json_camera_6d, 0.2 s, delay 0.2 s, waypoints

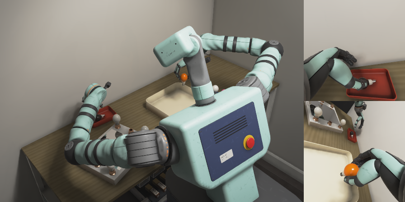R 155 -116 1531, 3 81 59, -100 3 1, 28, tips 13 18 104, 18 60 105, 3 59 105. L -270 15 1507, 25 45 86, 89 24 -39, 53, tips 12 -6 104, 18 -72 105, 3 -72 105. Base. Camera 995, -4 -81 -59
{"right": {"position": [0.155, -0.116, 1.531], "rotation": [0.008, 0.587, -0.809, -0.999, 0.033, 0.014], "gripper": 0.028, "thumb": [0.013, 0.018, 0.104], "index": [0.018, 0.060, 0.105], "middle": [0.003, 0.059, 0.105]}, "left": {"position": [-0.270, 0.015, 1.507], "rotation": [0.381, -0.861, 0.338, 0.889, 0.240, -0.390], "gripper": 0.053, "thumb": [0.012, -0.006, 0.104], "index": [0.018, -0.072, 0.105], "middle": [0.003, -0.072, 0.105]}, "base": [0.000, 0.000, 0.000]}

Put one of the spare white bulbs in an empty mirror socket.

{"right": {"position": [0.162, -0.119, 1.535], "rotation": [0.002, 0.588, -0.809, -0.999, 0.030, 0.019], "gripper": 0.013, "thumb": [0.014, 0.030, 0.102], "index": [0.018, 0.051, 0.103], "middle": [0.003, 0.056, 0.105]}, "left": {"position": [-0.218, -0.019, 1.488], "rotation": [0.248, -0.783, 0.571, 0.961, 0.124, -0.247], "gripper": 0.053, "thumb": [0.012, -0.007, 0.104], "index": [0.018, -0.072, 0.105], "middle": [0.003, -0.072, 0.105]}, "base": [0.000, 0.000, 0.000]}
